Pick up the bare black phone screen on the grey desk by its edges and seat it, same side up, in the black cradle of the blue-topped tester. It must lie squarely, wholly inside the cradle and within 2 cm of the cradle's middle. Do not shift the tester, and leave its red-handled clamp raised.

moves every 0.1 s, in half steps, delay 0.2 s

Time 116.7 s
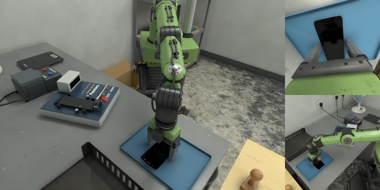C536 R523641358500600500575500433078e528562420

hold
R499498504500500500496
hold
R499498504500500500496
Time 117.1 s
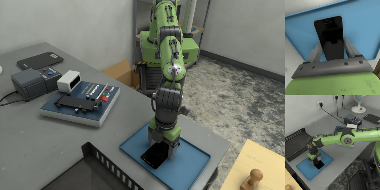C536 R523641358500600500575500433071e528562420

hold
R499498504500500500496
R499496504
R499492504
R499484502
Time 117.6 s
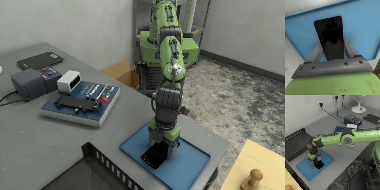C536 R523641358500600500575500433070e528562420

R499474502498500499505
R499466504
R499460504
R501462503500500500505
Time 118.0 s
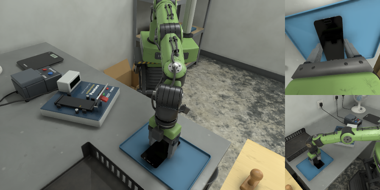C536 R523637358500600500575499433071e527555419

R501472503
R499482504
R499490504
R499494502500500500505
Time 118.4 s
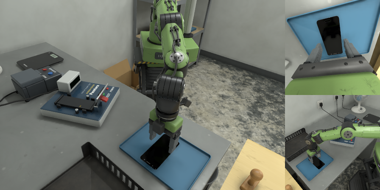C536 R523631358500600500575499433071e527550419

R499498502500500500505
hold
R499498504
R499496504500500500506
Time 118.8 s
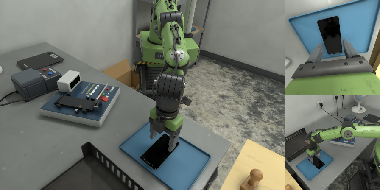C536 R523630358500600500575500433066e527550419

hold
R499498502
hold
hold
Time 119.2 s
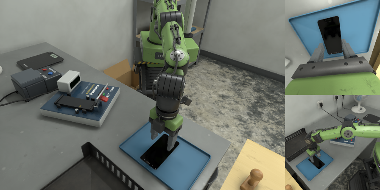C536 R523630358500600500575500433057e527550419

R499498504500500500523
hold
R499496502
hold
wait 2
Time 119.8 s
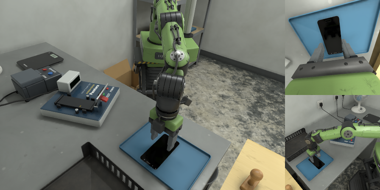C536 R523630358500600500575500433064e527550419

R499500504
R497510503500498500500
R497524503
R499532504500498500500
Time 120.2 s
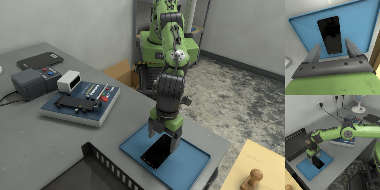C536 R523631358500600500575500433080e527551419

R499536502
R499530502
R499522504
R499512502
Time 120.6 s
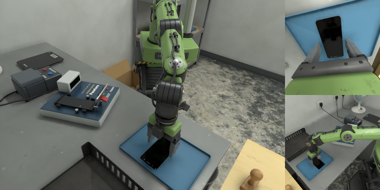C536 R523639358500600500575500434080e528559419

R499508502
hold
hold
hold
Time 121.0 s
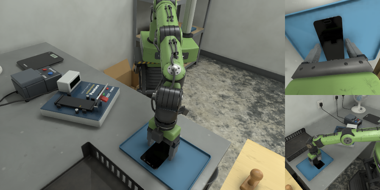C536 R523641358500600500575500434080e528563420

R499502504500500500496
hold
hold
hold
R499502504500500500496
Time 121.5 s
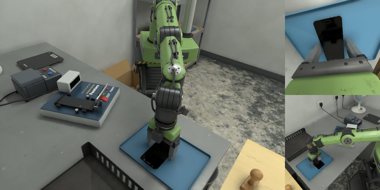C536 R523641358500600500575500434080e528562420

hold
R499502504500500500496
hold
R499502504500500500496
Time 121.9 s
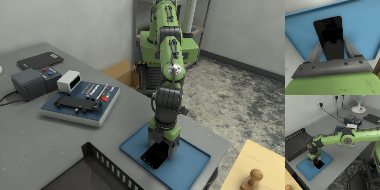C536 R523641358500600500575500434071e528562420

hold
R499502504500500500496
R499498504
R499490504
R499478504
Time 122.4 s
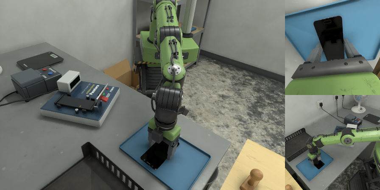C536 R523641358500600500575500434071e528562420

R499466504
R499460504500500500505
R499460504
R499468504
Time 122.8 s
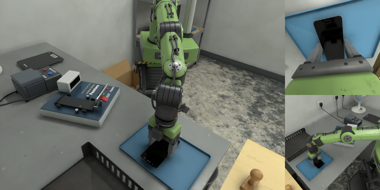C536 R523636358500600500576500434070e527555419

R499478502
hold
hold
hold
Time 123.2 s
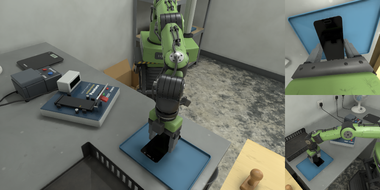C536 R523631358500600500575500434070e527551419

hold
R496488505
R493476508
R481452515500504500500
R467430519500510500500
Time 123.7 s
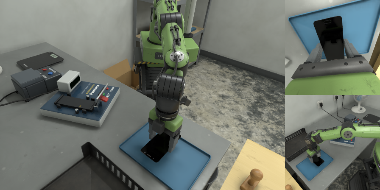C536 R522630358500600500576500434070e527548419

R454414527500518500500
R446412533501524498500
R438414537501526498500
R434418538502526501500
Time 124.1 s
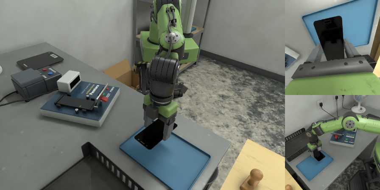C536 R515615363500600499569500427070e520529423

R431422539502526501500
R428426542500528500500
R423432545500528500500
R420436546500526500500
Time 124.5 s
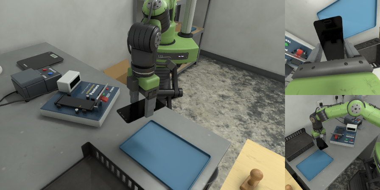C536 R500598371500600500553500415070e511515431

R418442548500526500500
R415450549502526501500
R413458550502526501500
R410468551500526500500
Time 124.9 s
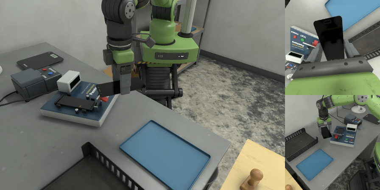C536 R483585381500600499535499406070e503507440

R406482552500528500500
R405498554500528500500
R410520551499526502500
R415538549499526502500
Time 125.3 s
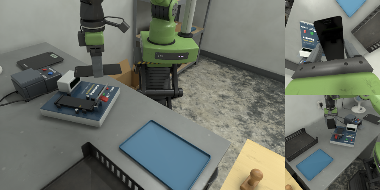C536 R463579392500600500515500401070e493506446

R428560542499526502500
R439578535499526502500
R454590527500526500500
R466594521500524500500
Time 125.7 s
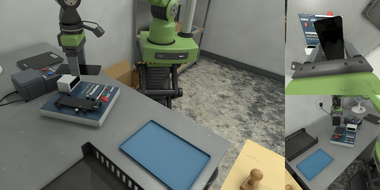C536 R446590402499600500495500400070e482512449

R476596516499520502500
R484592510499514502500
R494574506
R496554505
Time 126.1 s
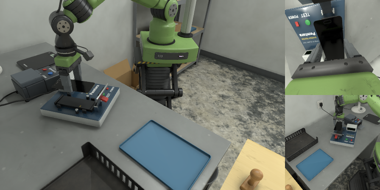C536 R438612406499600500478500402070e475525448

R499532504
R501514503
R501502503
hold
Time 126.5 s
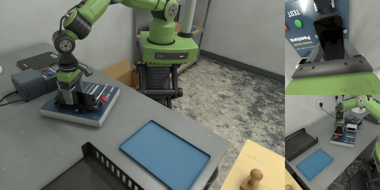C536 R437623406499600500477500403070e473530448

hold
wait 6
R504498501
hold
R502496501
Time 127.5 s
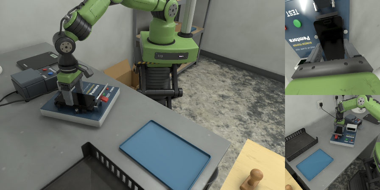C536 R437623406499600500477500403070e473530448

hold
hold
R499502502490502505507
R496506501484504512500
R497508501487502508500
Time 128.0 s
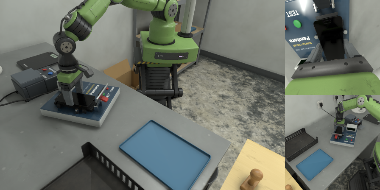C536 R437623406498600499477499403070e472529449

R502510501
R502508501
R502502501
R506498502
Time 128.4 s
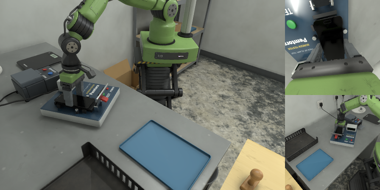C536 R437626406494599492476491403070e471528451

R508498500
R506500500499500496500
R504502501499500491500
R505502506498500493500
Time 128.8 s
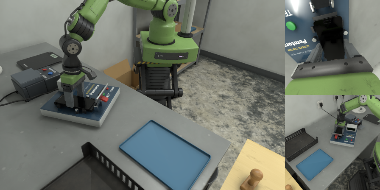C536 R438626406494599492476491403070e471528451

R506500508
R506500508504500499500
R505502504509500497500
R503502503512500495500
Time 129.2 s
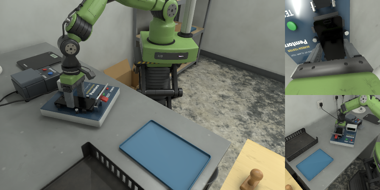C536 R438627407497600491476491403071e470529452

R503500503511500497500
hold
hold
hold
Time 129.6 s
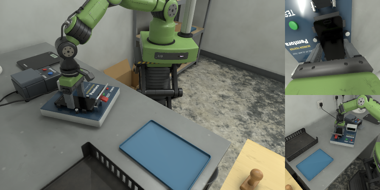C536 R438628407499600499476499403071e472532448

hold
hold
R504498501500500500510
hold
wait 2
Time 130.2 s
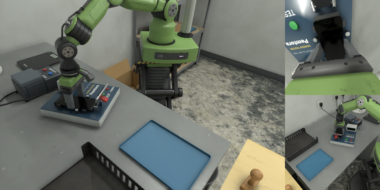C536 R438628407499600499476499403079e472532448

R501494503
R499488502
R499474502500500500514
R501458503
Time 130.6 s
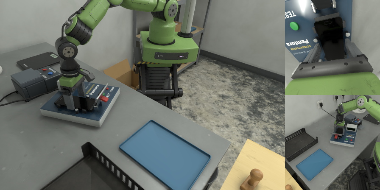C536 R438627407499600499476499403080e472532448

R501440503
R501424503
R503420503
R504428501
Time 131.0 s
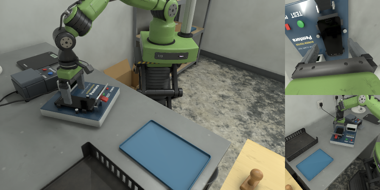C536 R438615407499600499476499403094e474524450

R502442501
R502458501
R501476503
hold
